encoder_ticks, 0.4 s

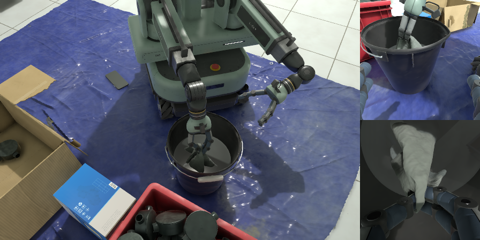R joints -4 82 39 0 -60 -90, 595 -136 228, 38 2 -93, -6 100 0, 0, tips 0 -6 145, 12 6 145, -12 5 146. L joints 20 73 38 65 -93 -23, 497 100 286, 15 -91 -40, -99 -14 -4, 126, tips 0 75 145, 12 -74 147, -12 -74 147. Torso joints 6. Camera 1131 -356 1136, -60 15 -79, 25 97 0
2007,2980,39,2047,1369,1027,0,0,-6,145,12,6,145,-12,5,146,2277,2875,38,2782,994,1789,126,0,75,145,12,-74,147,-12,-74,147,6

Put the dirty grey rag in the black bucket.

2007,2980,39,2047,1369,1027,28,0,-22,146,12,22,146,-12,22,147,2277,2875,38,2782,994,1789,126,0,75,145,12,-74,147,-12,-74,147,6
